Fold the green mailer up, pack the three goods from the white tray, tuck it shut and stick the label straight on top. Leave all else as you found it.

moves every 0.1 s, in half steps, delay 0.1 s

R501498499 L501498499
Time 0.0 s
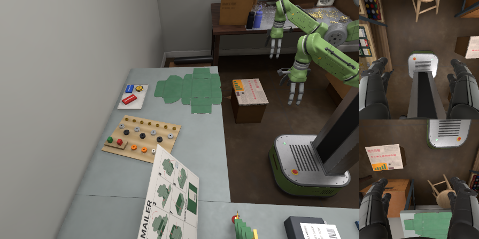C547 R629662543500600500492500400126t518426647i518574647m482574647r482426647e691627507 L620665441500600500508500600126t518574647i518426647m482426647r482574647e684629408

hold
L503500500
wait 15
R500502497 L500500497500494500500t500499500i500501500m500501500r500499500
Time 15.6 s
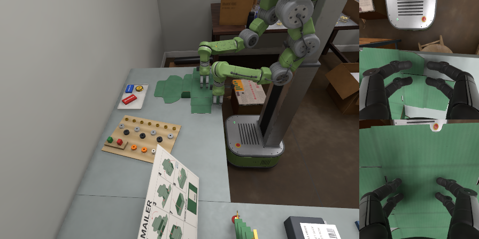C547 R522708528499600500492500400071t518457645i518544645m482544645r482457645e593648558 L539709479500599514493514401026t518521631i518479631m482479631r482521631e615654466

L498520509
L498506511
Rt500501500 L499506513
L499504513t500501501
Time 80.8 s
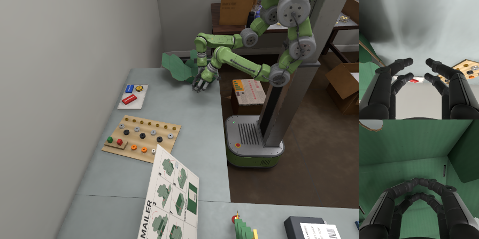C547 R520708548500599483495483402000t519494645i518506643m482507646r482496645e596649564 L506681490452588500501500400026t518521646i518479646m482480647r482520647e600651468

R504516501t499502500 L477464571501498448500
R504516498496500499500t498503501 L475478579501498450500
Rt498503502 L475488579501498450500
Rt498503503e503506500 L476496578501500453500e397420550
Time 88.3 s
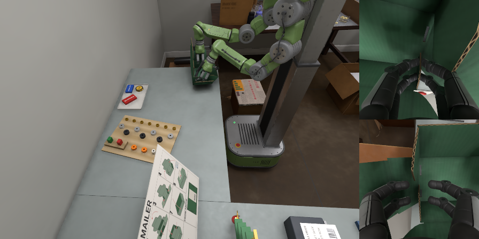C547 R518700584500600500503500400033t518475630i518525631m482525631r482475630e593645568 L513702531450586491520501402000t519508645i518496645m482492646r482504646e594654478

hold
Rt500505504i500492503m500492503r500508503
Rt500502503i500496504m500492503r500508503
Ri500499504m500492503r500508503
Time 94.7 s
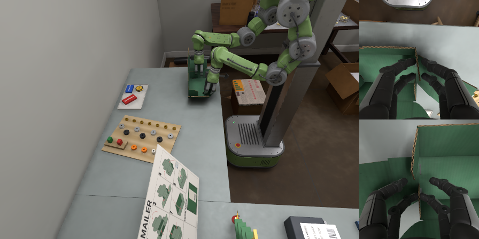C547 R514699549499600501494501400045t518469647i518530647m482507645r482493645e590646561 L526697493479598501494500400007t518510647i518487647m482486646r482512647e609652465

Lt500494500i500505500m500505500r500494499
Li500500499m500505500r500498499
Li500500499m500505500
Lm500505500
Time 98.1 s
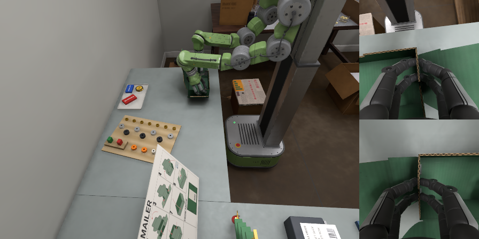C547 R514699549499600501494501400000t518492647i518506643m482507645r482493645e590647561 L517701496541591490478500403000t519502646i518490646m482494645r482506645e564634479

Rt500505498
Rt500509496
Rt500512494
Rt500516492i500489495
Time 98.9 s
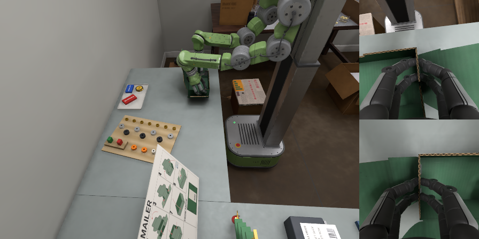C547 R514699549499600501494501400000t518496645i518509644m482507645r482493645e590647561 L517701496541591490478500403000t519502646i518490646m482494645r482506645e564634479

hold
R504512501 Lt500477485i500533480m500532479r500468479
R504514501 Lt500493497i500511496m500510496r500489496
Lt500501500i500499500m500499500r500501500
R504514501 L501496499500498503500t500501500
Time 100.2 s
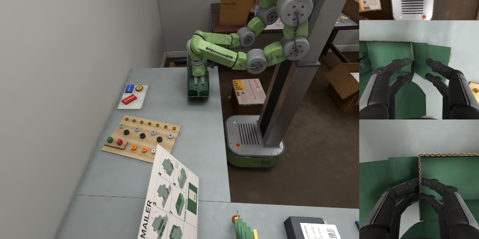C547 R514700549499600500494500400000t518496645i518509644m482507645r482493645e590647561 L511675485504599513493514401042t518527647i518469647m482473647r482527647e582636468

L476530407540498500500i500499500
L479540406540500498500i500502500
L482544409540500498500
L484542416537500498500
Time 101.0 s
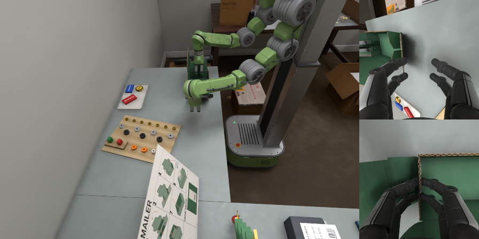C547 R514700548499600501494501400000t518496645i518509644m482507645r482493645e590647561 L504686456504583555494555417050t518533647i518467647m482467647r482532647e572638453

hold
hold
L501524499501500501500
L503548500503498500500
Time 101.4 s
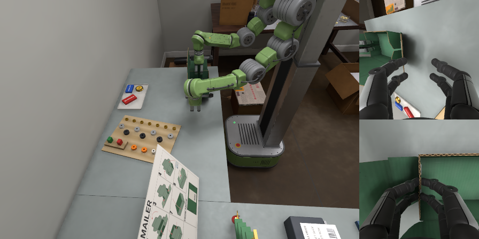C547 R514700549499600501494500400000t518496645i518509644m482507645r482493645e590647561 L504687456504584555494555417050t518533647i518467647m482467647r482532647e572639453

L502546513503498500500
L503528527
L504506538
L505490539
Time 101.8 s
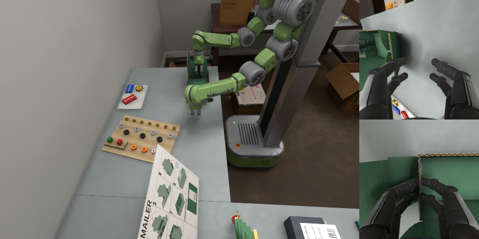C547 R514700548499600501494501400000t518496645i518509644m482507645r482493645e590647561 L504695460504583556494556418050t518533647i518467647m482467647r482532647e574642454

L506492527
L502498513
hold
hold
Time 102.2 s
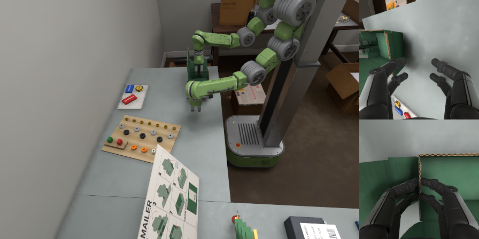C547 R514700549499600501494500400000t518496645i518509644m482507645r482493645e590647561 L505694464504583556494556418050t518533647i518467647m482467646r482532647e575643456

hold
hold
hold
L503490521
L504482544
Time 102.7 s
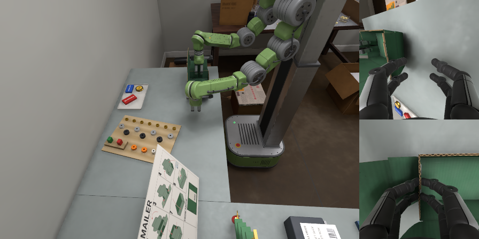C547 R514700549499600501494500400000t518496645i518509644m482507645r482493645e590647561 L505693465504583556494556417050t518533647i518467647m482467646r482532647e575643456

L505476552497500500500
L505476552
L505476552
L505482552497500500500
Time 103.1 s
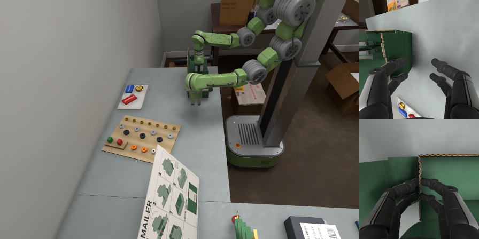C547 R514700549499600501494501400000t518496645i518509644m482506644r482492645e590647561 L506689475504584555494555417049t518533647i518468647m482468646r482532647e578643460

L505486552
Rt500499499 L506488551i500498499
Rm500492497 L503492532m500498500
Rt501501498i500487495r500514494 L502498513
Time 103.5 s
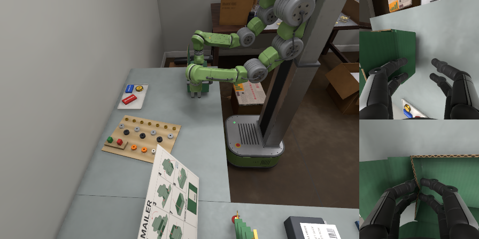C547 R514700549499600501494501400000t518492646i518506643m482504644r482490646e590647561 L506685486504584554494554416049t518533647i518468646m482468646r482532647e580644463

R505512497t501507496i500493497r500516493
Rt502513494i500495498m500494498
R505512497499500499500t501518492 L501500499
L499502489i500498501
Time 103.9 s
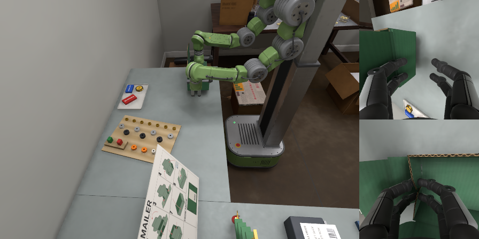C547 R514700549499600501494501400000t519491646i518504642m482504643r482490646e590647561 L507686486504584554494554416049t518533647i518468646m482467646r482532647e580644463

L497506479m500498501
Rt499506498i500492497 L497506473i500498501
Rt498508498i500491497r500515494 L500508473m500500501
Rt498510497r500514494 L500508473501500501500m500501500
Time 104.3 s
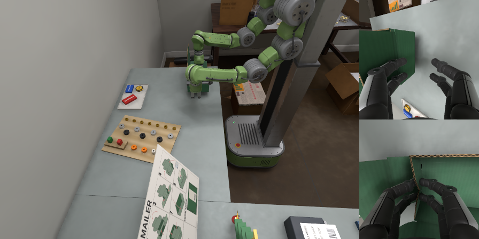C547 R514700549499600500494500400000t518493646i518507643m482505644r482491645e590647561 L506687482504584554494554416051t518533647i518466647m482466647r482532647e579644462

Rt499513495m500492497 L498508475503500500500
Rt500514493i500490496 L498508475m500501499
Rt502515492 L500510476i500501500
L500510476500500500500
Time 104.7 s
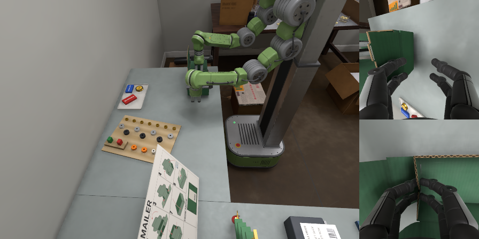C547 R514700548499600500494500400000t517495646i518508644m482506644r482492645e590647561 L506689476504583555494555417051t518533647i518466647m482467647r482532647e578644460

L498510475
L498510475500500500500
L499510477
L501504487500500500500
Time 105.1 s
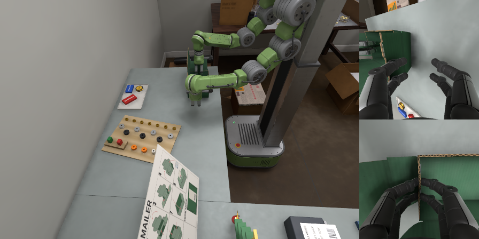C547 R514700548499600500494500400000t519496646i518509644m482506644r482492645e590647561 L505691470504583556494556417050t518533647i518467647m482467646r482532647e576643458

hold
L501500501500500500500
hold
hold
R506512502500500503500
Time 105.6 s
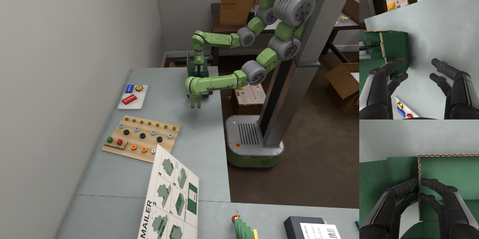C547 R514700548499600500494500400000t519496646i518509644m482506644r482492645e590647561 L505692469504583556494556417050t518533647i518467647m482467646r482532647e576643458

R503512503502500510500
R503512503502500513500
R503510503501500511500
R503510503499500507500
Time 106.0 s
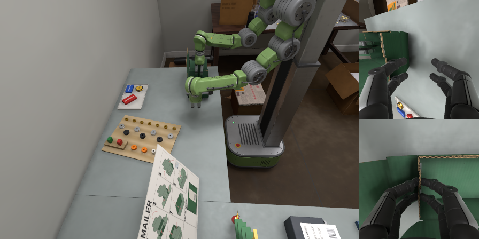C547 R514700549492600501494501400000t519496646i518509644m482506644r482492645e594649562 L505692469504583556494556417050t518533647i518467647m482467646r482532647e576643458

hold
hold
L503490521
L505480539497500500500
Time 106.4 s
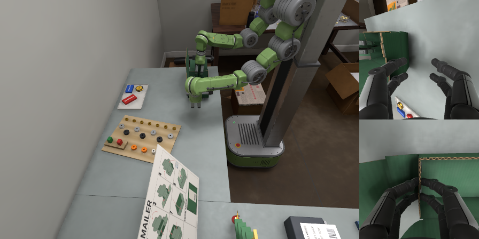C547 R514700549489599501494500400000t519496645i518509644m482506644r482492645e595649562 L505692469504583556494556417050t518533647i518467647m482467646r482532647e576643458

L506478548
L504480549497500500500
L503484551
L503486551497500500500
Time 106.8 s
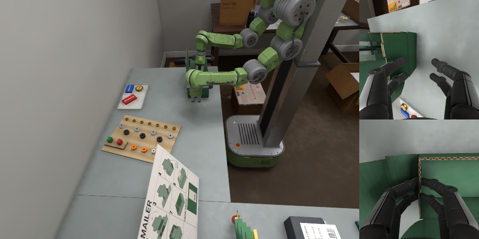C547 R514700549489599501494500400000t519496645i518509644m482506644r482492645e595649562 L506687480504584554494554416050t518533647i518467647m482467646r482532647e579644462

R503510500 L506494551497500500500i500500499
L504498547496500502500
L503500530
Li500499500
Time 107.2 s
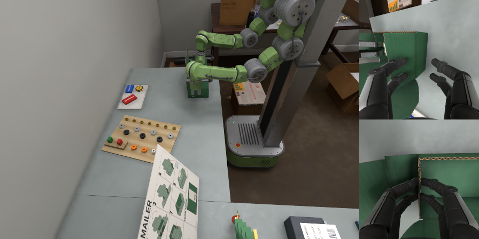C547 R514700548489599501494500400000t519496645i518509644m482506644r482492645e595649562 L507686489503586551494551414049t518533647i518468646m482468646r482532647e580645464

hold
Lm500498501
Li500498501
L500500506m500499500
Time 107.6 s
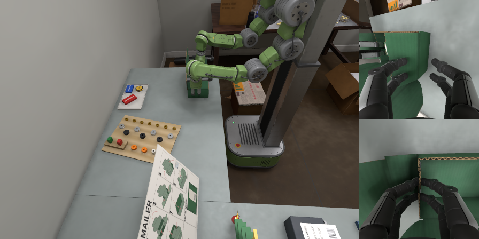C547 R514700548489599501494500400000t519496645i518509644m482506644r482492645e595649562 L507686490503586552494552415049t518533647i518468646m482468646r482532647e580645464

R503510503500500497500 L499508523497500500500i500499500m500499500
R503510503500500494500 L497520540493498499500
R504510501500500494500 L491530546490498499500i500499500
R504510501500502494500 L488532540490500502500
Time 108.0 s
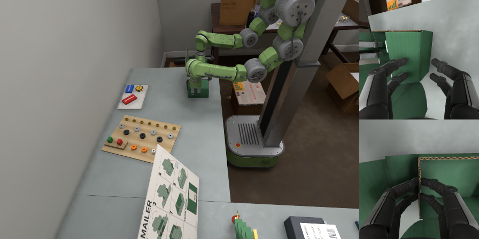C547 R514700548491600501494500400000t519496646i518509644m482506644r482492645e594648562 L506689495503587549495549413050t518533647i518467646m482468646r482532647e579646466

L492522525
R504510501500500497500
hold
hold
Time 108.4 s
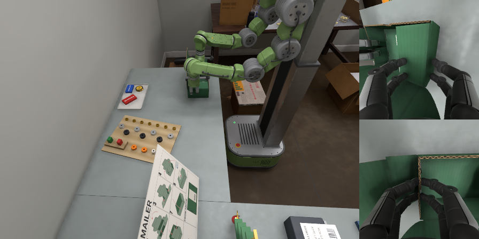C547 R514700549493600501493500400000t519496645i518509644m482506644r482492645e593648562 L504693499503589546494546411050t518533647i518467646m482467646r482532647e579647467

R504510501
L501506501493498505500t500495500i500505500m500505500r500495500
L500516506482494514500
L502522507475490526500t500495500m500505500r500495500
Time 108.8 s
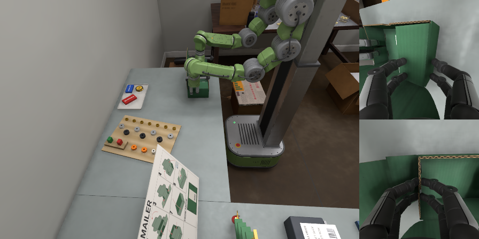C547 R514700549493600501493500400000t519496645i518509644m482506644r482492645e593648562 L504694499500590543494543410048t518531647i518467647m482468647r482531647e582648468

L502520504474488536500t500498500i500499500m500505500r500495500
L499516501474488541500t500501500i500498500m500505500r500495500
L499514501476488548500t500501500m500505500r500495500
L500514500478488552500m500505500r500495500
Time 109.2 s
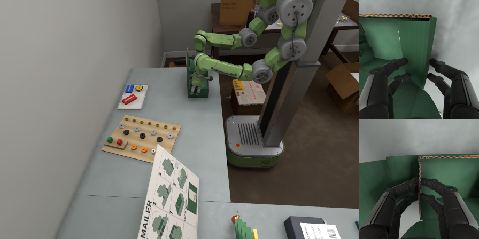C547 R514700549493600501493500400000t519496645i518509644m482506644r482492645e593648562 L503698499472593524493523403046t518529647i518467646m482474647r482525647e597652468

L501510499482492551500m500505500r500495500
L500508497484494548500m500505500r500495500
L500508497487496545500m500505500r500495500
L501506499489498536500i500500501m500505500r500501500
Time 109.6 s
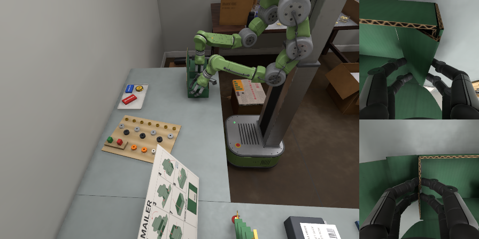C547 R514700549493600501493500400000t519496645i518509644m482506644r482492645e593648562 L502700499440580509494507400047t518529647i518466646m482480647r482520647e612654463

L501506499490500526500i500500501m500505500
L501504496492500515500i500501500m500505500
L500504494i500501500m500505500
L500504494m500505500
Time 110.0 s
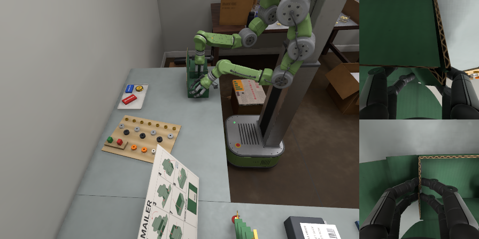C547 R514700549493600501493500400000t519496645i518509644m482506644r482492645e593648562 L502700498428570505494500400048t518529647i518465647m482485647r482521647e616654461

L500504494t500492498i500512498m500510496r500489497
L499508492t500479493i500532490m500529485r500470487
L498510493499500501500t500467486i500547478m500543470r500457474
L500510494500500503500t500472485i500543476m500544467r500460472
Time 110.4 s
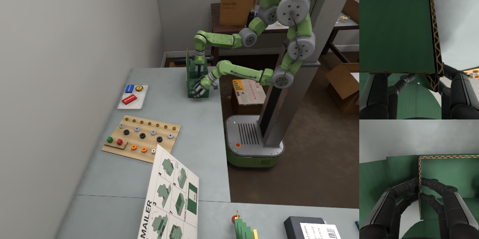C547 R514700549493600501494500400000t519496645i518509644m482507644r482493645e593648562 L502701497428569505493500400023t518516643i518477645m482488646r482513644e616654461

L501510496t500481490i500537479
L503514497500498503500t500483491i500533482r500463475
L505518497500498503500t500484492i500531482r500464476
L505522497502500504500i500531483
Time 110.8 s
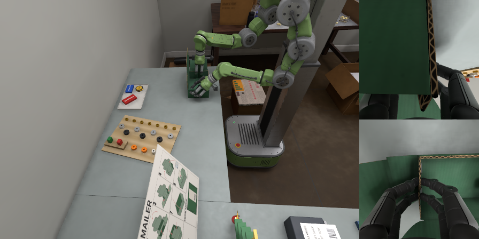C547 R514700549493600501494500400000t519496645i518509644m482507644r482493645e593648562 L502702497425567505494500400012t518511640i518484643m482490645r482511642e617654460

L504528496502500504500
L507532495500498506500i500531482m500541470r500465477
L507534495500498506500
L507536495502498504500
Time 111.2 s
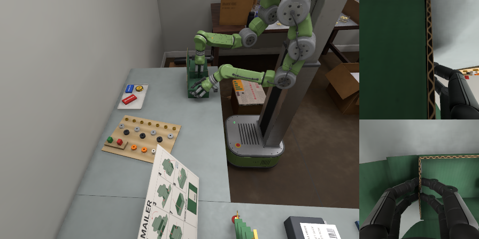C547 R514700549493600501494500400000t519496645i518509644m482507644r482493645e593648562 L501703496421562505493500400008t518510640i518487642m482490645r482510642e619654459

L508538497502498504500
L508540497500498506500
Li500525485m500539470
hold
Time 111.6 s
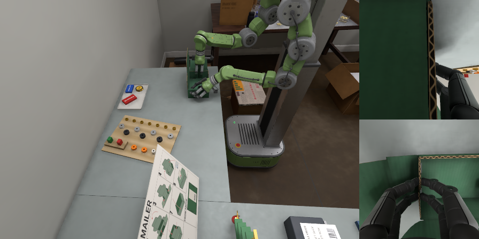C547 R514700548493600501493500400000t519496645i518509644m482507644r482493645e593648562 L501703497420560506493500400003t518511640i518491640m482492645r482510642e619654459

hold
L510538495500498506500
Rt500500499 Lt501487494i500519488m500536473r500468480
Ri500492498m500494498r500508497 L508542494t501492497i500512493m500529480r500474486
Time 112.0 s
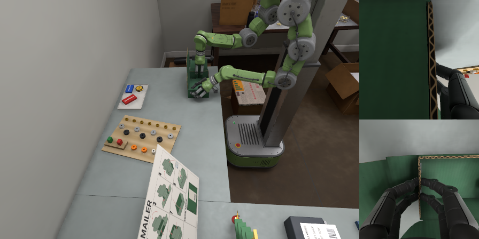C547 R514700548493600501493501400000t519495646i518509644m482507644r482493645e593648562 L501703497421561506493500400003t518511640i518492640m482492644r482510642e619655459

Rt499499499 L509544492502498507500t501495499i500508496m500525484r500478490
Rt499503497i500496498m500493497 L509548492501498508500t501498500i500504498m500522487r500482492
Rt499507496i500496498 L509550492t500499500i500502499m500519489r500484493
Rt500510496r500509496 Lt500499500i500499500m500517490r500485494
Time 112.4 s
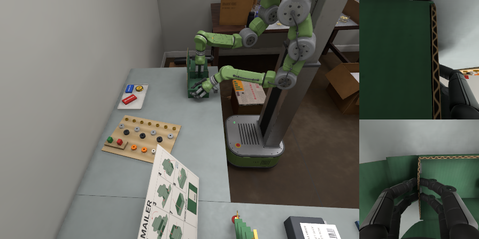C547 R514700548493600501493501400000t518492645i518507643m482507644r482493645e593648562 L502704497421561507494504400006t518514642i518492640m482492644r482512643e619655459

Li500497501m500516491r500485495
L508542488t500498500i500496501m500515492r500486495
L506542487491502513500m500514493
Lt500498499i500497501m500513493r500487495
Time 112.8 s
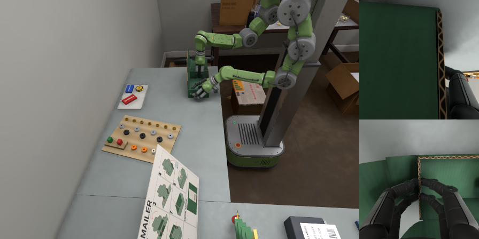C547 R514700549493600501493500400000t518494645i518509644m482507644r482493645e593648562 L502704498422562508495506400011t518516643i518489641m482493644r482513643e619655459

hold
Rt500495499i500503499m500504500r500497499 Lm500512494r500487496
Lt501497500
Rt500495499r500497500
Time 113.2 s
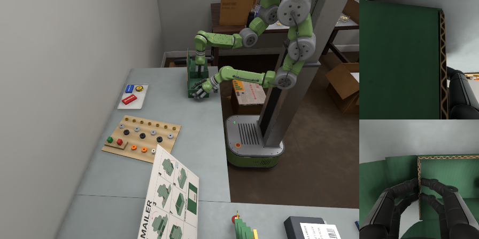C547 R515701549493600501493501400003t518491644i518510643m482509644r482491644e593648562 L502705498422562508495507400013t518517643i518488642m482493644r482513643e619655459

Rt500495499i500503499m500503499r500496499 Li500499501
Rt500492501i500505501m500504500r500496500 L506540484t500498499r500488496
Rt500490502i500507502m500506501r500495501
Rt500488502i500508502m500507502r500493502
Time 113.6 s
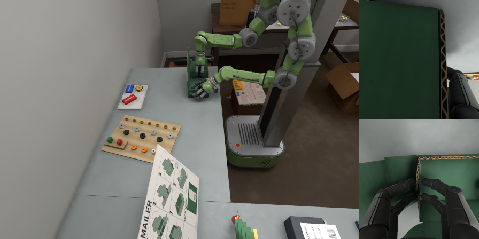C547 R515701549493600501493500400016t518483645i518515643m482513644r482487644e593648562 L502704498422562508495507400014t518517644i518487642m482492644r482513644e619654459

Rt500491502i500508502m500507502r500493502
Ri500508502m500507501r500493501
Ri500508502m500507501r500493501
Ri500508501m500506501
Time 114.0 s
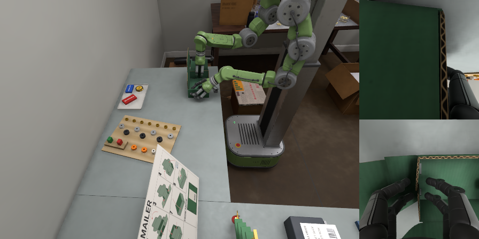C547 R515701549493600501493500400034t518474647i518524646m482521646r482479646e593648562 L502704498422562508495507400015t518517643i518487642m482492644r482513644e619654459

Ri500505501m500507501
Rm500506500
hold
hold
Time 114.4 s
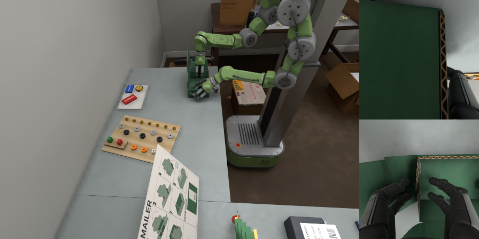C547 R514701549493600501493500400039t518474647i518529647m482528646r482476646e593648562 L502704498422562508495507400015t518517643i518487642m482492644r482513644e619654459

R497504503m500501500
R495506503
hold
hold
